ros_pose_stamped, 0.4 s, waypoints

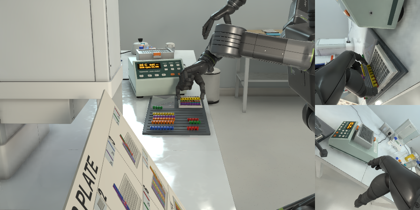R 344 -343 1059, 0 0 -100, 100 0 0, 96, tips 15 -12 123, 21 106 124, 4 106 125, -13 107 122, -28 104 102. L 481 -2 889, 1 69 -72, -100 1 0, 46, tips 15 -4 124, 15 -87 125, 6 -44 70, -10 -40 62, -22 -40 56. Base. Camera 538 1297 1280, 5 -95 -31, -100 -4 -1
right_pose: {position: {x: 0.3438, y: -0.3434, z: 1.0592}, orientation: {x: -0.707, y: -0.707, z: 0.000, w: 0.001}}
right_gripper: {position: 0.0960}
right_thumb: {thumb_x: 0.0150, thumb_y: -0.0120, thumb_z: 0.1231}
right_index: {index_x: 0.0211, index_y: 0.1056, index_z: 0.1242}
right_middle: {middle_x: 0.0040, middle_y: 0.1063, middle_z: 0.1253}
right_ring: {ring_x: -0.0125, ring_y: 0.1067, ring_z: 0.1216}
right_little: {little_x: -0.0281, little_y: 0.1044, little_z: 0.1022}
left_pose: {position: {x: 0.4806, y: -0.0025, z: 0.8885}, orientation: {x: -0.653, y: 0.659, z: 0.263, w: 0.266}}
left_gripper: {position: 0.0464}
left_thumb: {thumb_x: 0.0147, thumb_y: -0.0041, thumb_z: 0.1239}
left_index: {index_x: 0.0151, index_y: -0.0873, index_z: 0.1253}
left_middle: {middle_x: 0.0064, middle_y: -0.0437, middle_z: 0.0695}
left_ring: {ring_x: -0.0096, ring_y: -0.0404, ring_z: 0.0623}
left_little: {little_x: -0.0217, little_y: -0.0396, little_z: 0.0559}
base: {forward: 0.0000, left: 0.0000, turn_left: 0.000}

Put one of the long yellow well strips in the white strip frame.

right_pose: {position: {x: 0.3439, y: -0.3435, z: 1.0593}, orientation: {x: -0.707, y: -0.707, z: -0.001, w: 0.001}}
right_thumb: {thumb_x: 0.0149, thumb_y: -0.0120, thumb_z: 0.1231}
left_pose: {position: {x: 0.4809, y: -0.0040, z: 0.8823}, orientation: {x: -0.651, y: 0.661, z: 0.259, w: 0.267}}
left_gripper: {position: 0.0314}
left_thumb: {thumb_x: 0.0148, thumb_y: -0.0082, thumb_z: 0.1241}
left_index: {index_x: 0.0152, index_y: -0.0841, index_z: 0.1255}
left_middle: {middle_x: 0.0064, middle_y: -0.0437, middle_z: 0.0694}
left_ring: {ring_x: -0.0096, ring_y: -0.0399, ring_z: 0.0629}
left_little: {little_x: -0.0215, little_y: -0.0396, little_z: 0.0557}
